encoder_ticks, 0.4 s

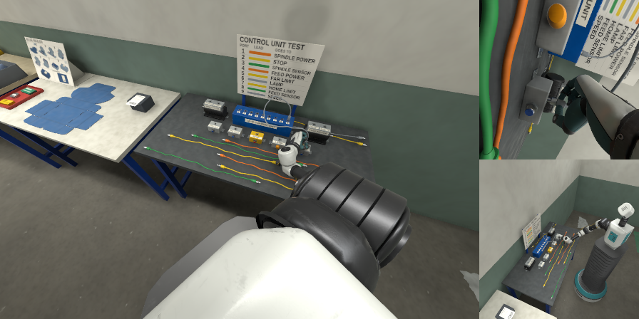R joints -13 39 63 -49 -58 48, 244 -707 68, -43 -83 -34, 87 -49 9, 3, tips 16 34 106, 18 59 108, 7 46 62, -10 44 55, -22 42 50. Torso joints 438. Base. Head -40 55. Camera 45 -52 730, 44 -37 -82, -65 -76 0
1897,2488,2769,1485,1385,2597,3,16,34,106,18,59,108,7,46,62,-10,44,55,-22,42,50,438,0,0,2048,1587,2673

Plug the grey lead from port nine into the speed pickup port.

1903,2480,2752,1462,1387,2614,0,21,59,90,24,36,92,7,45,61,-10,43,55,-22,42,50,438,0,0,2048,1589,2673
